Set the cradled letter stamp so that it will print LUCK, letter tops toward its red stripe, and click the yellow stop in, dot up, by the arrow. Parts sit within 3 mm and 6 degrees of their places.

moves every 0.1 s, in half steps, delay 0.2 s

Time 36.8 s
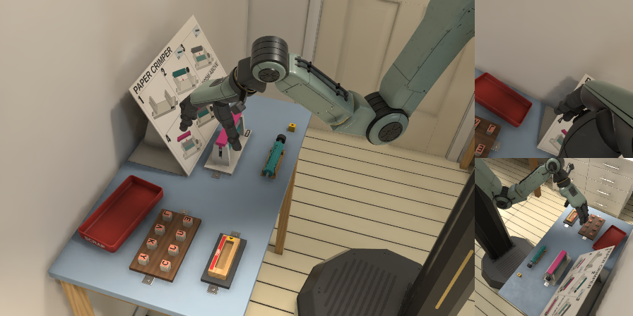C544 R488683460500600500414500550115t519487648i527625649m505626650r484626645e585674466

hold
Rm500498500
Ri497500500m500477498r500488501
Ri495500500m501448482r500451492
Ri493500499m502437455r502431465
Rm502456451r503443438
Rm502482466r504475447
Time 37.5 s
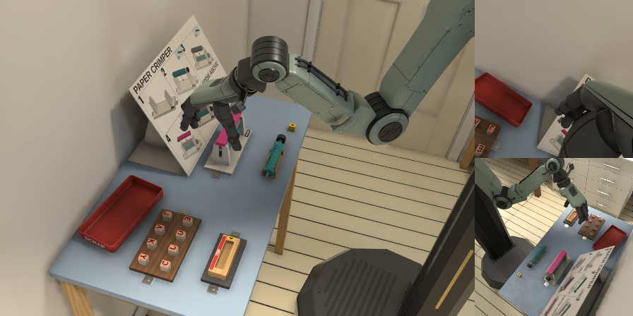C544 R488683460500600500414500550105t519487648i524625649m505597645r484605646e585674466

Rm501496487r501495472
Rm500498492
Rm500500494
R500504500m500500496
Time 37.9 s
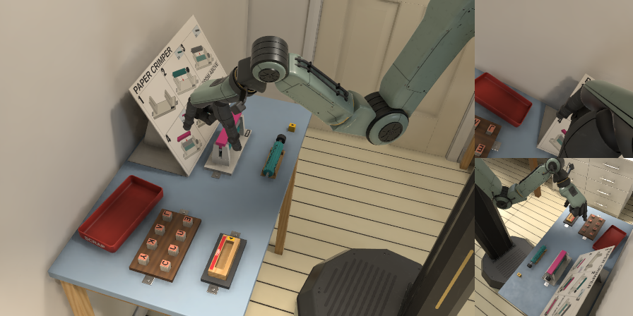C544 R488683460500600500414500550081t520487647i520621650m508553595r487549582e585674466

R500516500e500516500
R500526500e500528500
R500524500e498528499
R500510500
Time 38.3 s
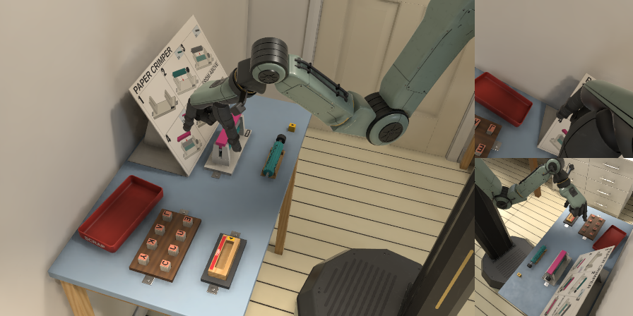C544 R488684460500600500413500550081t520487647i520621650m508553590r487548580e586675466

hold
hold
hold
hold
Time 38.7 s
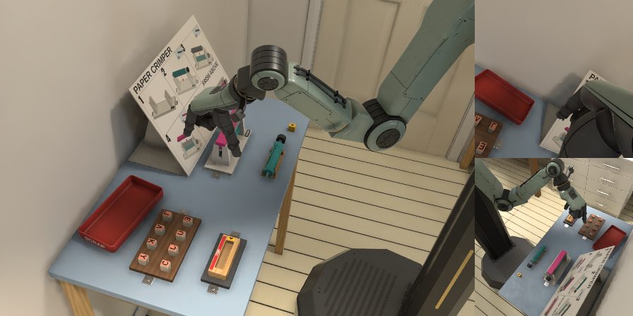C544 R488687460500600500413500550081t520487647i520621650m508553590r487548580e585679466

R489512492500498500500t500502500i500499500
R477524480500496500500t500505501i500496500
R464538465500494500500t500508501i500494500
R452552454500492500500t500509501i500494499
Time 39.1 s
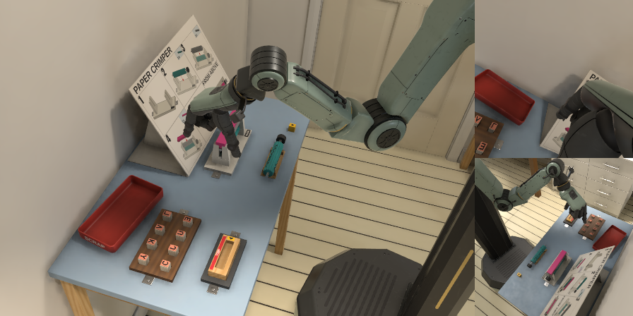C544 R488688459500600500413500550079t520488648i520619650m508553590r487548580e585678466

R444562448500490500500t500510500
R442564444499490502500t500510500
R442564444499490502500t500510500i500497499
R441564445500490503500t500511500i500493500
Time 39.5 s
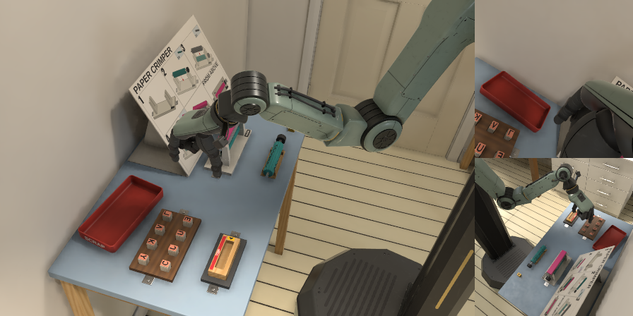C544 R478699450501600500410501544063t520499649i520608651m508553590r487548580e581677463

R439564444499490504500t500511500i500491500
R441562445498490503500t500510500i500490500
R447558450499490502500t500510500i500490500
R455550456500492503500t500509500i500489500
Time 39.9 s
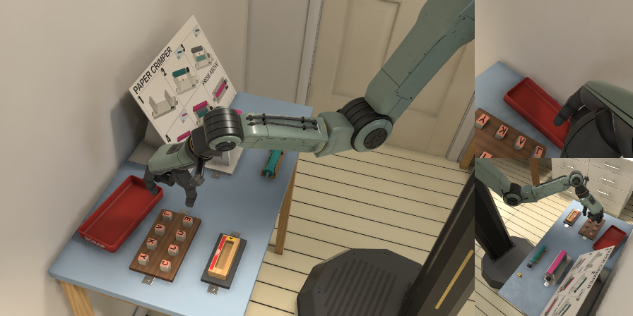C544 R465714437501600501407501538046t520512649i520602650m508553590r487548580e573672458

R467536468499494504500t500509500i500489500
R478524479t500509500i500493500
R490510490t500502500i500494500
Rt500503500i500495500
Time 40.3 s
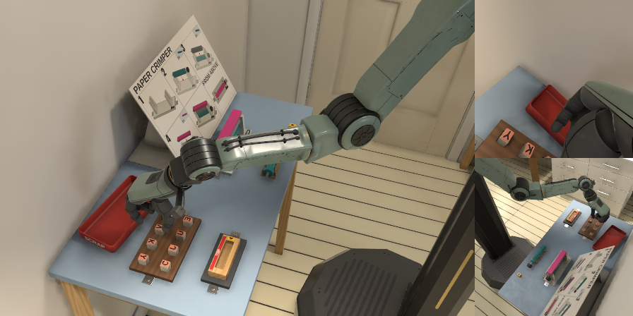C544 R455725428501600501405501532027t520524649i520588650m508553589r487548580e564666453

R500500500t500502499i500495499r500500499
Rt500511498i501488498m500500497r500500497
R500502500t500502500i500499500m500500501r500501500
R500516500500498500500t500503500i500497500m500499500r500501500
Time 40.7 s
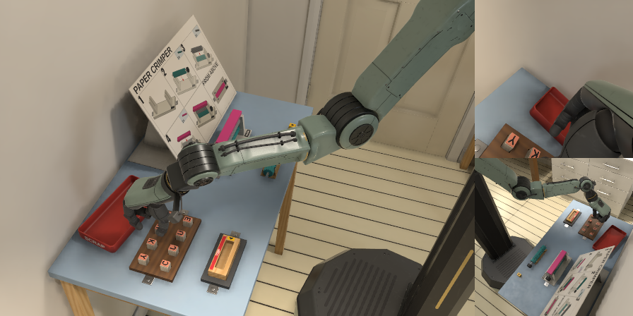C544 R453726426500600500405500532019t520529649i520582650m508553589r487548580e563665452

R502534501t500496501i499505501m500500502r500500501
R502544501
R502546501
R500538500t500499500
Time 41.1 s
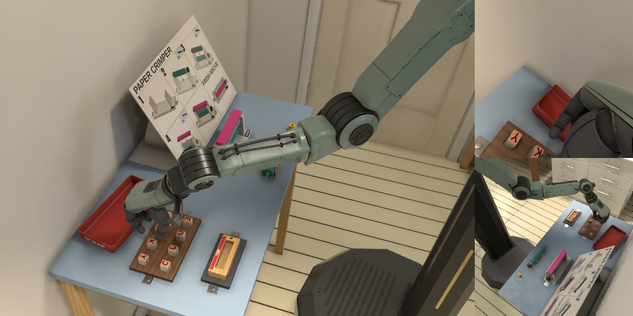C544 R453730426500600500405500531013t520533648i521578650m508552589r487549579e563665452

R500524500
R500510500
R503504500
hold
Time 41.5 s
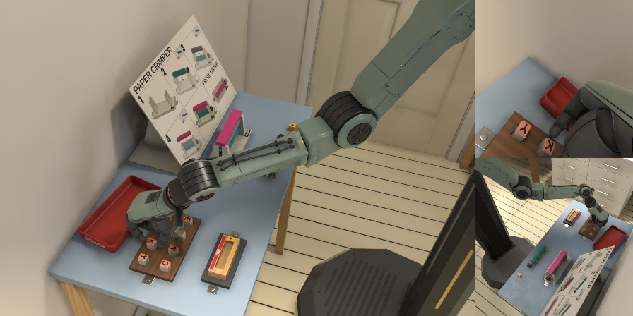C544 R453738426500600500405500531017t520531649i520581650m508552590r487548579e562664452

R500500500
Rt500502500i500497500
Rt500505500i501494500
Ri501494500
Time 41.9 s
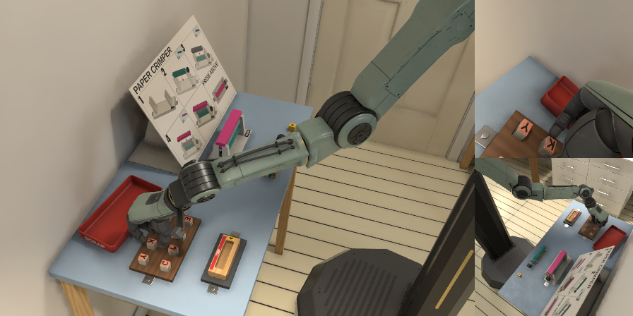C544 R454739426500600500405500531017t520531649i520580650m508552590r487548579e562664452

Rt500504500i501494500
Rt500504500i501494500
Ri501494500
Ri500496498m500500499
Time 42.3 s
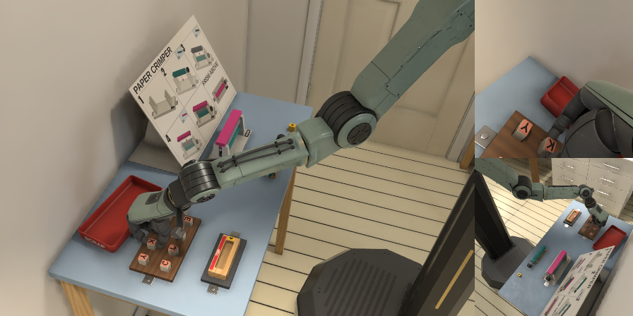C544 R454739426500600500405500531008t520536649i521574651m508552590r487548579e562664452

Rt501508497i501491496m500500497r500500498
Rt501514496i502486495m500499496r500500496
Rt501515495m500500496
R500498500t501515496i502486496m500500496r500500496
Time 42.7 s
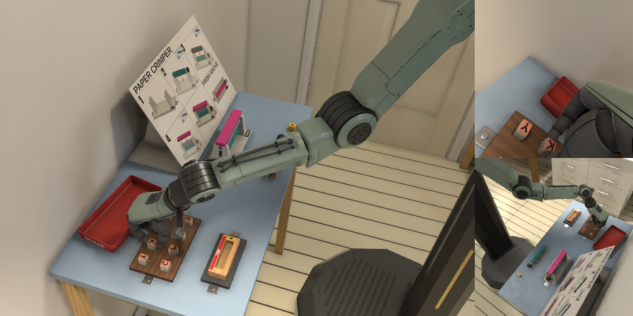C544 R454739426500600500405500531006t520537648i521571650m508553588r487549578e562664452

R500490500m500500496r500500497
R506480499498500499500m500500496r500500497
R525466494m500500496r500501497
R545452487
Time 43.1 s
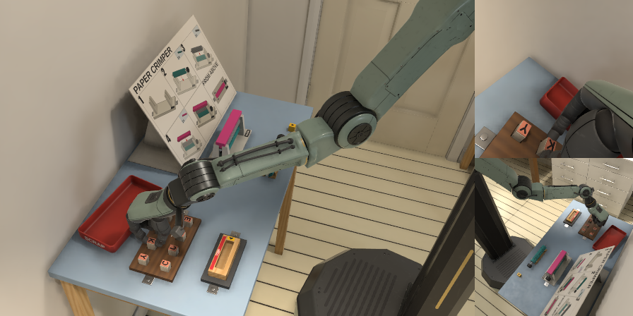C544 R454737426500600500405500531005t519538648i521571650m508552582r487549573e563665452

R567460478t502514496m500500496r500501497
R587482471500502500500
R600500467m500501497r500501497
R602504467501502498500
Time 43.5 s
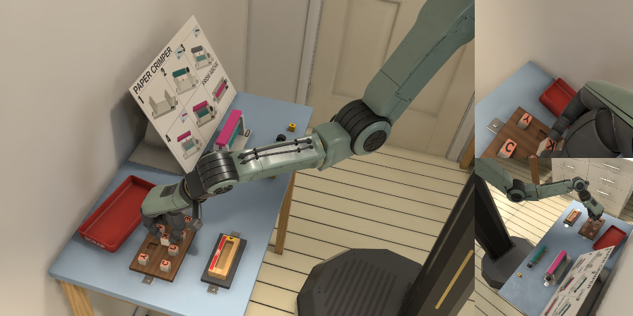C544 R465729422500600499405500531005t519538648i521571650m508553578r487550570e572670453

R596506465
R585506467500502497500r499501499
R567508471
R546508475
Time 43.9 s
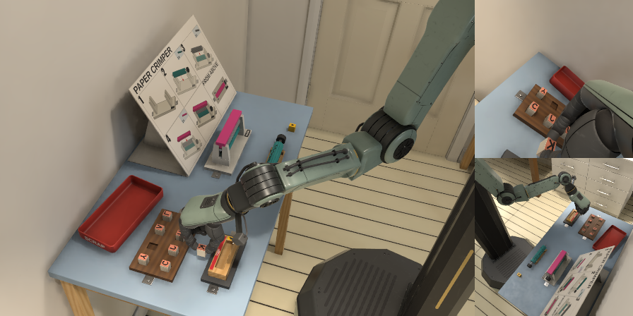C544 R487730415499600500405499532006t519538648i521571650m508554576r487551567e588678455

R525506484
R509504494
R503502500500500500500
hold
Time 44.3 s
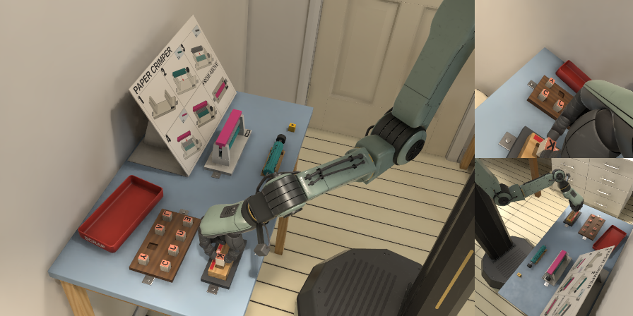C544 R495731411500600499406500533006t519538648i521571650m508554576r486551567e594680456

hold
R498500499500502500500
R497504500500504500500
R496506502500504500500
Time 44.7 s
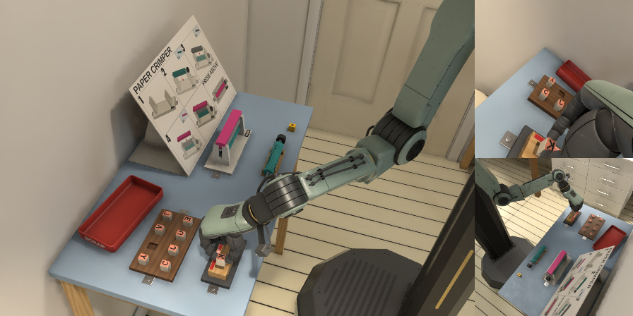C544 R495731411500600499406500533006t519538648i521571650m508554576r486552567e595680456

R497506500
R500506500
R500508500
R500510500
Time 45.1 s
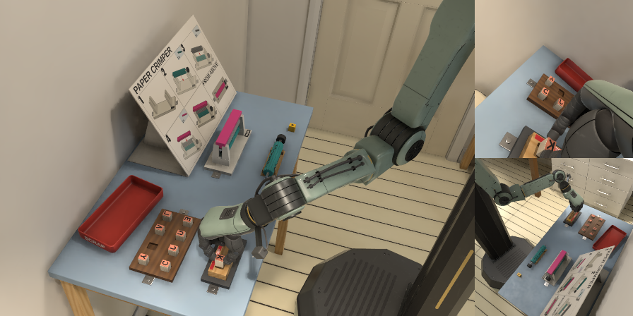C544 R495732411500600499406500535006t519538648i521571650m508554576r486552567e594680455

R500508500
R500508497
R500508497
R500506497
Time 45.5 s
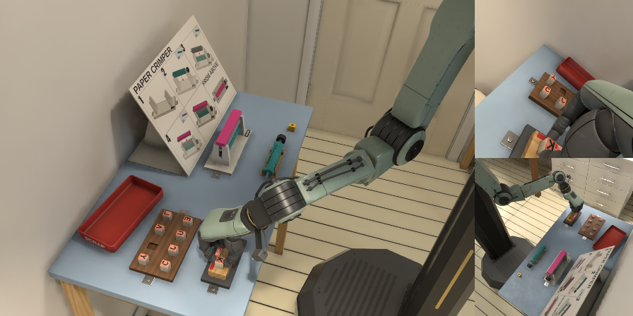C544 R495734411500600500406500535006t519538648i521571650m508554576r486552567e594680455

hold
R500500500
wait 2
Rt501507498i501493498
Rt500501500i500500501
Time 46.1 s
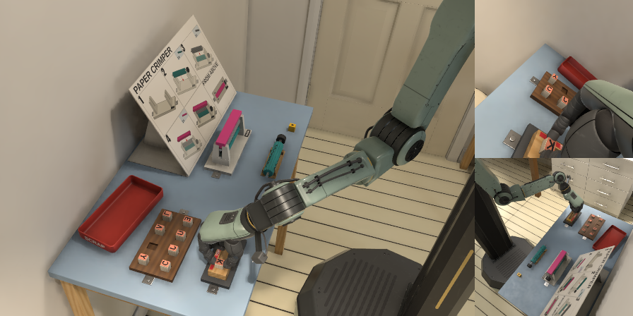C544 R495735410500600499406500535006t519538648i521571650m508554576r486552567e594680455

Rt500499500i500501500
hold
Rt500499500i500501499
hold
Rt500495500i499505500m500500501r500500501
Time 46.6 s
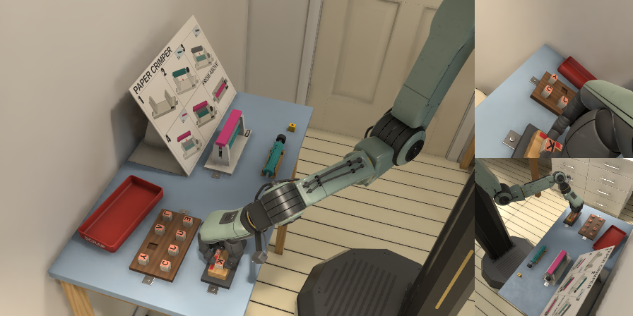C544 R495735410500600499406500535009t519536648i521573651m508554576r486552567e594680455

Rt501492500i499510500m500500502r500498506
Rt501494500i499509500m500499508r501497508
Rt500499500i499504500m500499506r501497508
Rt500502500m500497506r500499506
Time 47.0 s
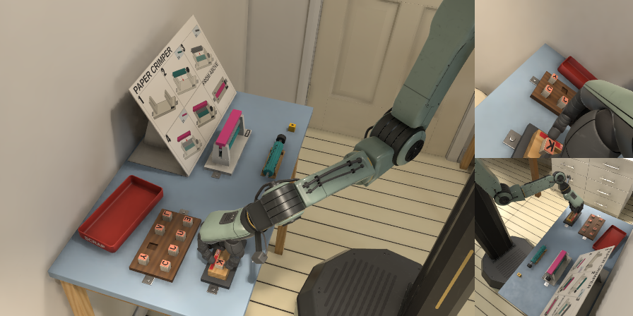C544 R495735410500600500406500535016t519531649i521578650m508554577r486551569e594680455

Ri500499500m500498505r500500504
R497492500
R492478501501500498500i500499500r500500502
R473472500505500496500m500501502r500500501
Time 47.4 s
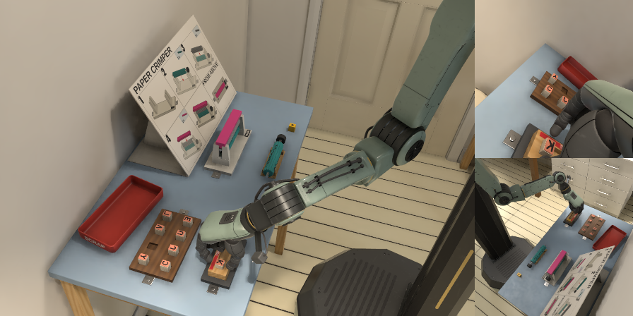C544 R495735410500600500406500535017t520530649i520583650m508550585r486548578e594680455

R444474498511498496500
R422482497515496494500m500501501
R414492498518496493500m499501501
R416498499516496495500
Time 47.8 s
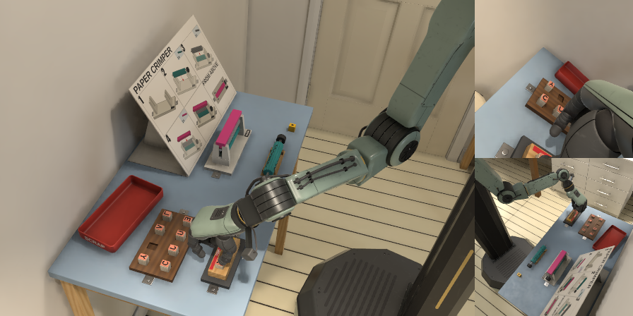C544 R488730410502600504406500535017t520530649i520582650m508551588r487548580e587677451

R426500499515496496500m500501501
R440500500512498497500
R456502499508498499500
R470502500504498501500
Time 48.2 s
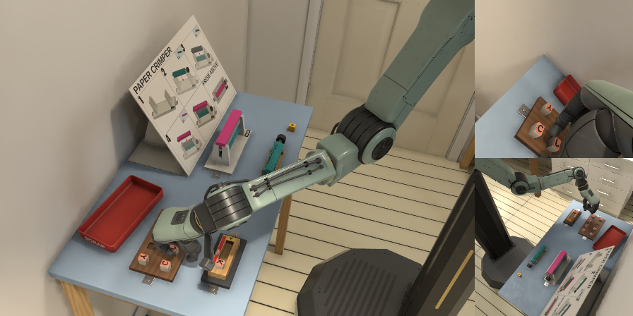C544 R470730410507598516405501532017t520530649i520582650m508552589r487548580e569665442

R487500500
R497500500502500501500
hold
hold
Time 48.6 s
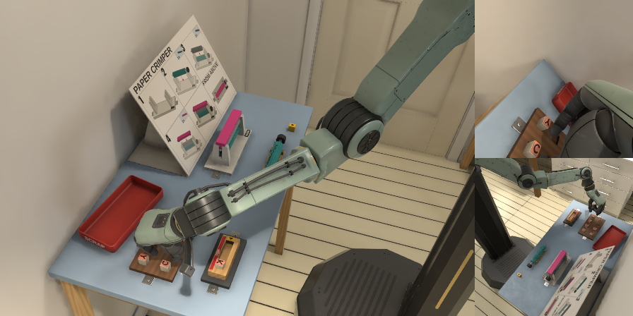C544 R463730410508598521405501531018t520530649i520582650m508552589r487548580e561658438

R501512498
R500524500499498502500
R500532500
R502534501
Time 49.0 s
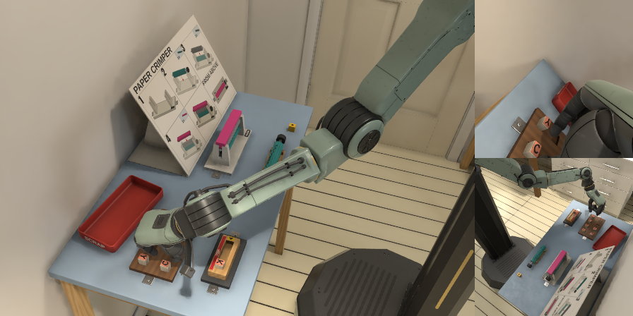C544 R463731410507597521405500531018t520530649i520582650m508552589r487548580e561657438

R500526500
R500518500
R500508500
hold
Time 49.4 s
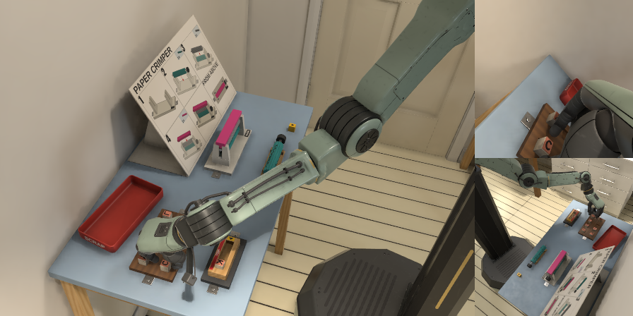C544 R463738410507598521405500530018t520530649i520582650m508552589r487548580e560656437

hold
hold
Rt500501500i500497500
Rt500505500i501494500
Ri501494500
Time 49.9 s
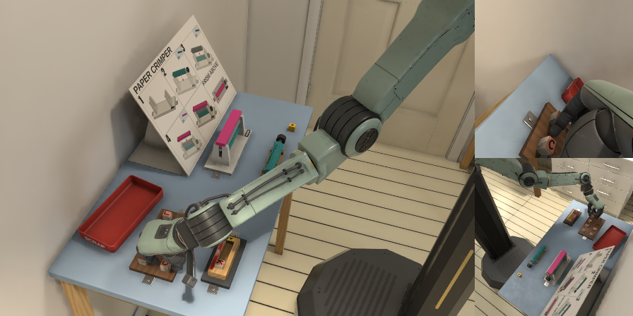C544 R463739410507598521405500530018t520530649i520582650m508552589r487548580e559656437

Rt500504500i501494500
Rt500504500i501494500
Ri500494500
Rt500504500i500499500
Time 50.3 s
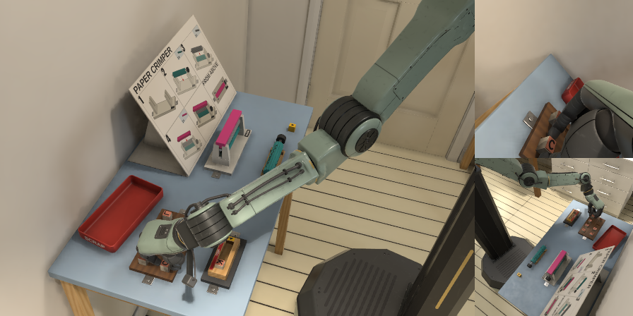C544 R463739410507598521405500530010t520535649i521575650m508552590r487548580e559656437

Rt500504499i501494498m500500499
Rt501510497i502488496m500500496r500500497
Rt501514495i502483494r500500496
Rm500500496
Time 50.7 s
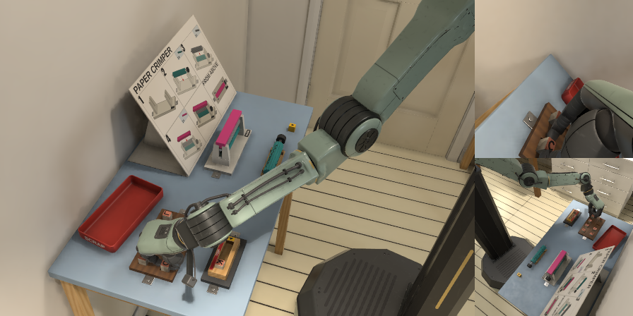C544 R463739410507598521405500530006t520537649i521572651m508552589r487548579e559656437

R500490500t501515496i503484495m500500496r500500497
R501480498500498500500m500500496r500500497
R507474500500486500500m500500496r500500497
R512472504501474498500m500500496r500501497
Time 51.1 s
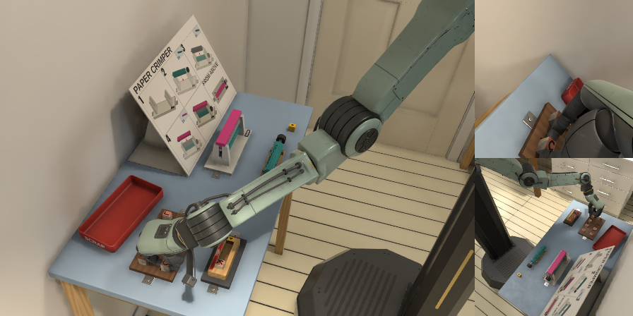C544 R463738410506598521405500530005t520538648i521571650m508553584r487548575e560656437

R514470505501470498500m500500496r500501497
R512470504500468500500
R516482505500456500500t503514496m500501497r500501497
R521494506498446499500
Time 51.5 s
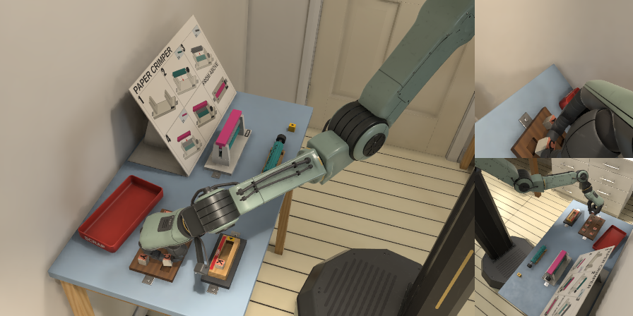C544 R465732411503597522401500515003t519539648i522569650m508553579r487549571e567664442

R524500508498442499500
R522502507500442500500r500502499
R522502507500444500500
R521502506498444499500
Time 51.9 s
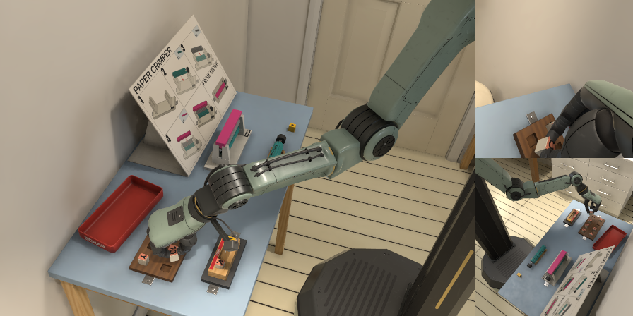C544 R469729412495597522403500476003t519539648i522569650m508554576r487550568e576672451

R520502507498446499500
R521502508498446499500
R521502508498444499500
R521502508500442497500
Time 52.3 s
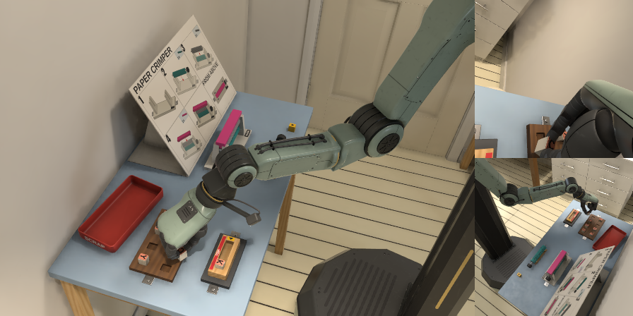C544 R473729413486597518421500438003t519539648i522569650m508554576r487552568e581676458

R521502508500442497500
R521502508500440497500
R521502508500438497500
R523502510500436497500
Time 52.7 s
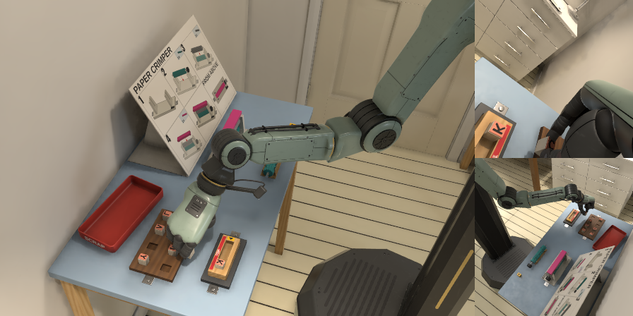C544 R478729414479597511455500411004t519539648i522570650m508554576r487552568e581676463

R524502511498430496500
R524502511498424496500
R524500511500420497500
R526500512500418497500t504514496
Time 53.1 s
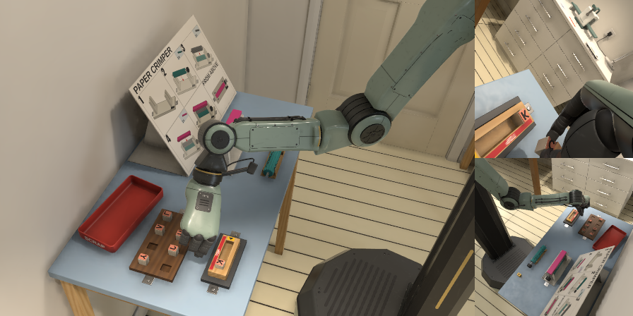C544 R483730416477597500503501400004t520539648i522570650m508554576r487552568e574673465

R528500509501418496500
R530500507502418497500
R531502498502424497500
R531504488501434496500
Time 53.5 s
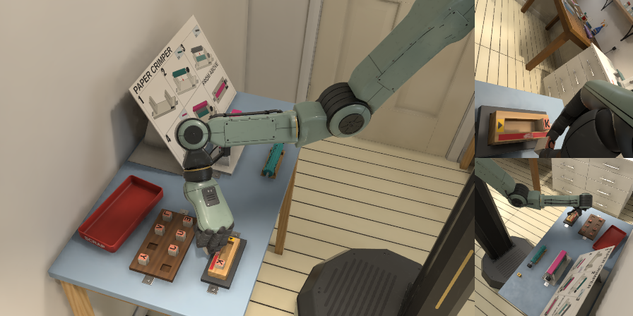C544 R489730418481597486560501420004t521539648i522570650m508554576r487552568e561665463

R527504488502448497500
R520504490502464497500
R512502494501482498500
Rt500514496
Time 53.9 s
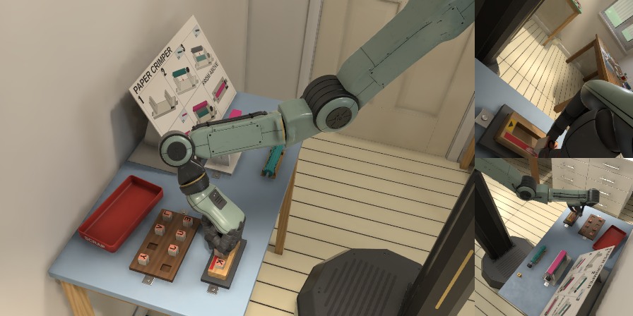C544 R495731416490597479591501459005t522539648i522571650m508554576r487552568e552657457

hold
hold
R500500497500498500500
R498502493500496500500
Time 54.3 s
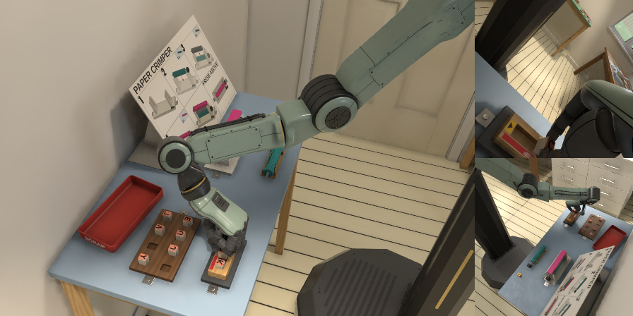C544 R497731415492597479594500467005t521538649i522571650m508554576r487552568e551656455

R496504492501494498500
R498504493
R498504496500498500500
R501506498
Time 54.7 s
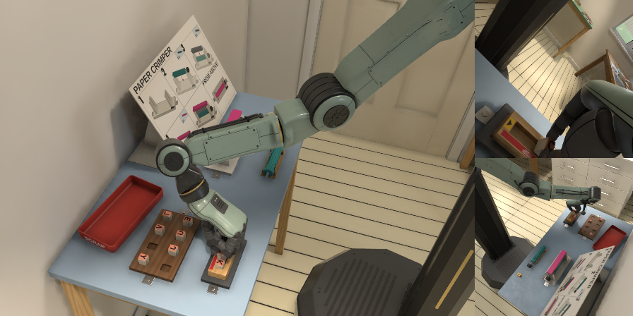C544 R497732414493598479595500469005t520538649i522571650m508554576r487552568e549653454

R502508501
R500510500
R498508499
R498506499
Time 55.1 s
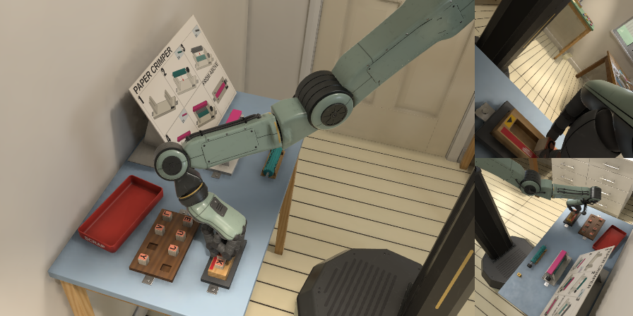C544 R496733413494598479595500470006t520538649i522571651m508554576r487552568e548652453

R500508497
hold
R500502500
hold
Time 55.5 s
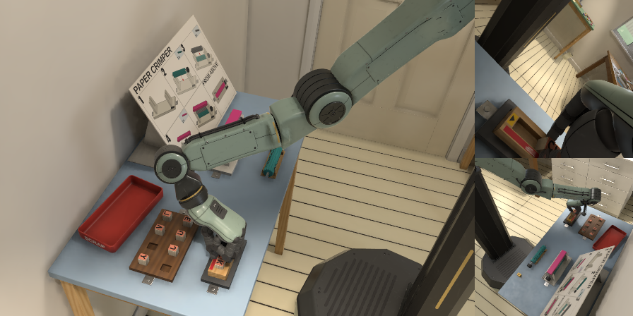C544 R496735413494598479595500470006t521538649i522571651m508554576r487552568e547651453

hold
Rt501514496i501486495
Rt501506498i501494498
Rt500499500i501500500
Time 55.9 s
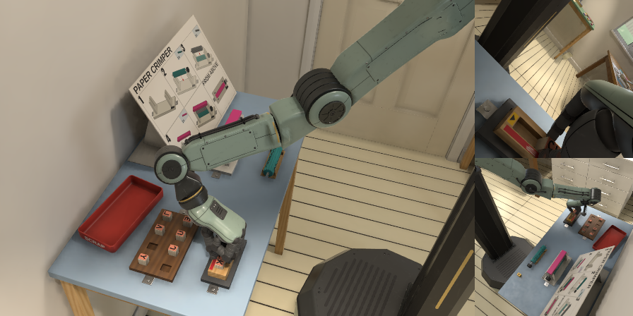C544 R496735413494598479595500470006t521538649i522571651m508554576r487552568e547651453

Ri501500500
Ri500501500
Rt500499500
Rt500499500i500502500
